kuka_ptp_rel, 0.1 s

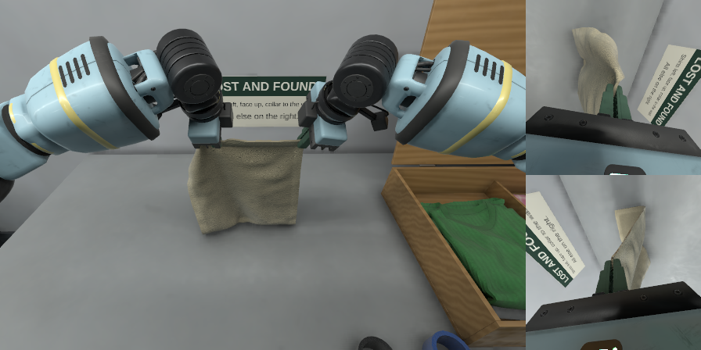R joints 110 31 -79 94 73 -76 -30, 598 -87 325, 49 25 -83, -86 -1 -51, 3. L joints 109 24 -77 91 64 -92 -26, 601 101 324, 50 1 -86, 86 2 51, 3. Torso joints 473. Base. Head 0 40. Camera 153 0 603, 77 0 -64, 0 -100 0

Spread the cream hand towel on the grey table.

R: PTP_REL {A1 -0.42, A2 0.94, A3 -1.41, A4 2.22, A5 -0.23, A6 0.86, A7 1.77}
R: GRIP(5.7)
L: PTP_REL {A1 -1.17, A2 0.68, A3 -0.43, A4 2.11, A5 -0.17, A6 -0.15, A7 1.51}
L: GRIP(5.2)
